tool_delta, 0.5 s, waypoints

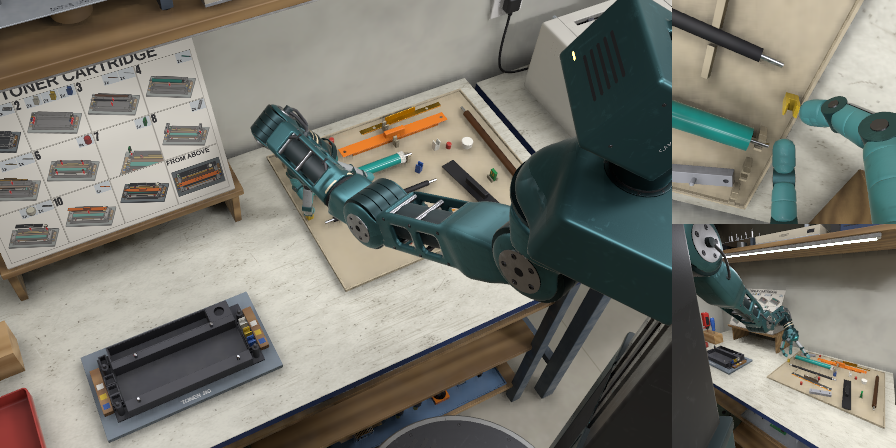R -17 1190 942, 0 100 0, -94 0 -35, 95, tips 0 -122 127, 19 11 152, -19 11 152. Base. Camera 1252, 2 80 60, 100 -3 0

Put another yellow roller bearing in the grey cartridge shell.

R500501520500500475501t500499500i500500500m499500500 B500500500
